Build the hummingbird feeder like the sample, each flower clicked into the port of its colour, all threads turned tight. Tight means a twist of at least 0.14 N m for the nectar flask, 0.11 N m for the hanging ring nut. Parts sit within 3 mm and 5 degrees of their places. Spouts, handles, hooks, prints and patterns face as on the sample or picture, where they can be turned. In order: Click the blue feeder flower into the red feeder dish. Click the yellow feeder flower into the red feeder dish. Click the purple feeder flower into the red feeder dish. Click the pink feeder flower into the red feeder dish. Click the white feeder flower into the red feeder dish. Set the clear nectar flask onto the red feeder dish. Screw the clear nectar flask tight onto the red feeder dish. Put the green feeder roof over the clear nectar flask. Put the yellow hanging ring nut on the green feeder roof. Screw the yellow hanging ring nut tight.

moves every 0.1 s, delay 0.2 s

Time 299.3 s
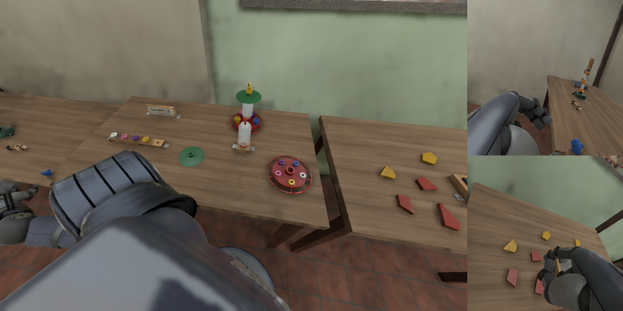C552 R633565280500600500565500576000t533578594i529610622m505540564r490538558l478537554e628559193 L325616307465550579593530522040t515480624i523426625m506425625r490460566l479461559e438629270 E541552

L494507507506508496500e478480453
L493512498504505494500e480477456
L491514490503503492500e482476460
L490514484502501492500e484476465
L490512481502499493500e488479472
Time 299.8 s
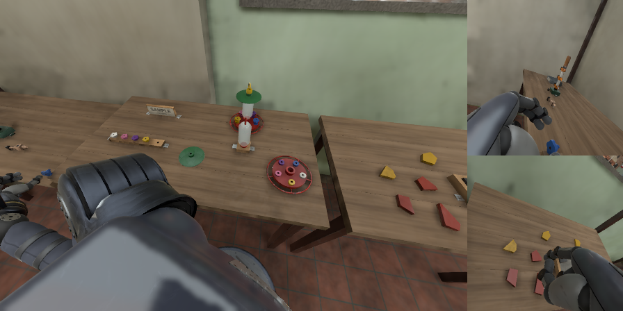C552 R633565280500600500565500576000t533578594i529610622m505540564r490538558l478537554e628559193 L321617314483543589597523507040t515480624i523426625m506425625r490460566l479461559e425618241 E541552

L491509482501497495500e492482478
L494507486500497497500e494487485
L496504491500499498500e497492491
hold
hold
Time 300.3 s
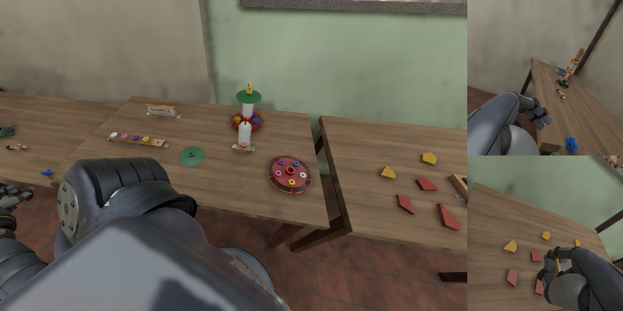C552 R633565280500600500565500576000t533578594i529610622m505540564r490538558l478537554e628559193 L317622305485542589599513511040t515480624i523426625m506425625r490460566l479461559e420609230 E541552

hold
hold
L499506506505499498500
L497511511510498497500
L495515515513497496500
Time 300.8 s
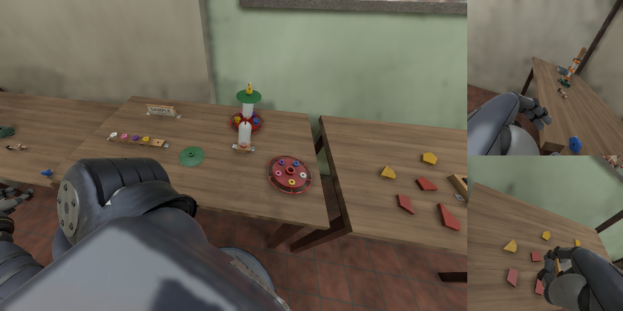C552 R633565280500600500565500576000t533578594i529610622m505540564r490538558l478537554e628559194 L317623306485540591599511511040t515480624i523426625m506425625r490460566l479461559e420610232 E541552

L495516516514498496500
L495515517514498496500
R500500500 L495514517515498495500
L495513518515499495500
L495513518513499495500
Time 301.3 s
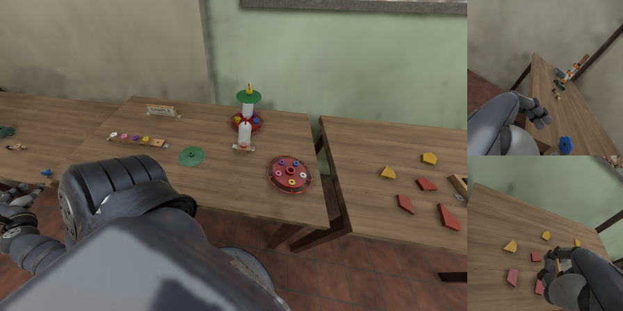C552 R633565280500600500565500576000t533578594i529610622m505540564r490538558l478537554e628559193 L314629314484519597599502516040t515480624i523426625m506425625r490460566l479461559e422618245 E541552

L496509518509499497500
L497506515505500499500
L499503508502500499500
L500501503
hold
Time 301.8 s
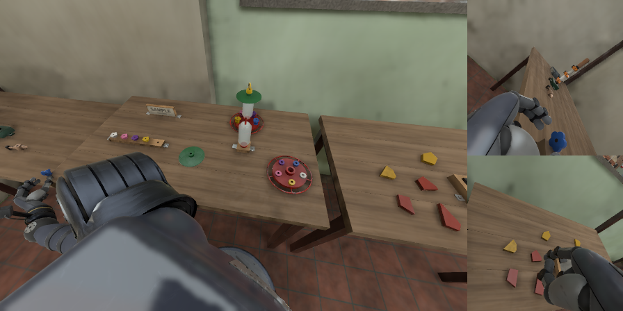C552 R633565280500600500565500576000t533578594i529610622m505540564r490538558l478537554e628559193 L312634323484502599598493516040t515480624i523426625m506425625r490460566l479461559e421622262 E541552

hold
L499500507
L498500514
L498499516
L498499512
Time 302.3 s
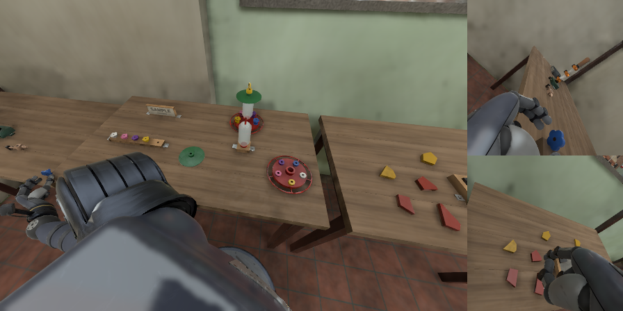C552 R633565280500600500565500576000t533578594i529610622m505540564r490538558l478537554e628559194 L312634326484502599598493517040t515480624i523426625m506425625r490460566l479461559e420621264 E541552

L499499507
hold
hold
Lt500496500i500503500m500504500
Lt500495500i500504500m500505500
Lt500495500i500504500m500505500
